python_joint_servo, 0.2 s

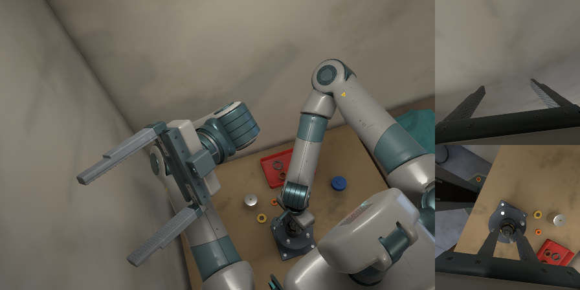R joints 94 9 -126 136 -114 63 -146, 327 -38 159, 0 0 -100, 99 13 0, 44. L joints 91 0 -26 125 -111 -83 -166, 238 324 946, -36 88 30, -60 3 -80, 128. Torso joints 858. Camera -9 212 1379, 53 -12 -84, -45 -88 -16
right.servo_j([1.635, 0.153, -2.198, 2.371, -1.998, 1.106, -2.547])
right.gripper.move(0.044)
left.servo_j([1.584, -0.005, -0.451, 2.190, -1.942, -1.446, -2.897])
left.gripper.move(0.128)
torso.move(0.858)

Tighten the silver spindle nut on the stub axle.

right.servo_j([1.636, 0.152, -2.199, 2.371, -1.998, 1.103, -2.559])
left.servo_j([1.584, -0.005, -0.451, 2.189, -1.942, -1.446, -2.896])
